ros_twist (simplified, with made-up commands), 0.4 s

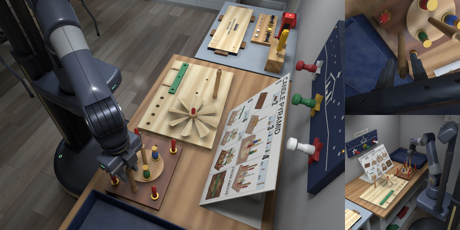R 547 -254 150, 14 -2 -99, 9 100 -1, 31. Base. Camera 811 -456 774, -33 55 -77, 86 51 0

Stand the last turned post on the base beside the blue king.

twist: {linear: {x: 0.010, y: 0.077, z: 0.150}, angular: {x: 0.00, y: 0.00, z: 0.00}}
gripper: {position: 0.034}
cmd_vel: {linear: {x: 0.000, y: 0.000}, angular: {z: 0.000}}
